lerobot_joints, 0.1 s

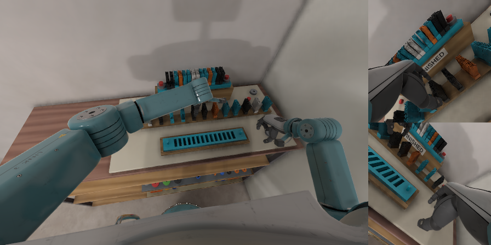R joints -9 23 21 124 32 -77 -3, 382 -385 849, 0 0 -100, 100 0 0, 32, tips 15 14 124, 15 79 125, 6 43 75. L joints 71 -13 -85 56 28 -74 76, 548 -121 875, 0 0 -100, -100 0 0, 37, tips 15 -11 124, 16 -82 125, 6 -43 74. Torso joints 325. Base. Camera 133 -11 1370, 56 -9 -82, -15 -99 0
{"right_j1.pos": -9.0, "right_j2.pos": 23.4, "right_j3.pos": 21.4, "right_j4.pos": 123.8, "right_j5.pos": 32.0, "right_j6.pos": -76.7, "right_j7.pos": -3.3, "right_grip.pos": 33, "right_thumb_x.pos": 14.8, "right_thumb_y.pos": 14.1, "right_thumb_z.pos": 124.4, "right_index_x.pos": 15.3, "right_index_y.pos": 78.9, "right_index_z.pos": 125.3, "right_middle_x.pos": 6.1, "right_middle_y.pos": 43.5, "right_middle_z.pos": 74.8, "left_j1.pos": 71.3, "left_j2.pos": -13.2, "left_j3.pos": -84.6, "left_j4.pos": 56.1, "left_j5.pos": 27.8, "left_j6.pos": -74.0, "left_j7.pos": 75.8, "left_grip.pos": 38, "left_thumb_x.pos": 15.3, "left_thumb_y.pos": -11.0, "left_thumb_z.pos": 124.4, "left_index_x.pos": 15.7, "left_index_y.pos": -81.7, "left_index_z.pos": 125.2, "left_middle_x.pos": 6.2, "left_middle_y.pos": -43.5, "left_middle_z.pos": 74.2, "t1.pos": 325.3, "forward.pos": 0.0, "left.pos": 0.0, "turn_left.pos": 0.0}

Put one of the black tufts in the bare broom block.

{"right_j1.pos": -8.7, "right_j2.pos": 24.0, "right_j3.pos": 21.8, "right_j4.pos": 122.9, "right_j5.pos": 32.8, "right_j6.pos": -76.6, "right_j7.pos": -3.8, "right_grip.pos": 33, "right_thumb_x.pos": 14.3, "right_thumb_y.pos": 14.4, "right_thumb_z.pos": 124.4, "right_index_x.pos": 14.8, "right_index_y.pos": 79.2, "right_index_z.pos": 125.3, "right_middle_x.pos": 6.0, "right_middle_y.pos": 42.7, "right_middle_z.pos": 74.2, "left_j1.pos": 70.0, "left_j2.pos": -13.8, "left_j3.pos": -85.2, "left_j4.pos": 54.0, "left_j5.pos": 26.7, "left_j6.pos": -72.1, "left_j7.pos": 76.0, "left_grip.pos": 33, "left_thumb_x.pos": 15.3, "left_thumb_y.pos": -15.1, "left_thumb_z.pos": 124.4, "left_index_x.pos": 15.6, "left_index_y.pos": -77.3, "left_index_z.pos": 125.2, "left_middle_x.pos": 6.2, "left_middle_y.pos": -43.5, "left_middle_z.pos": 74.6, "t1.pos": 325.3, "forward.pos": 0.0, "left.pos": 0.0, "turn_left.pos": 0.0}
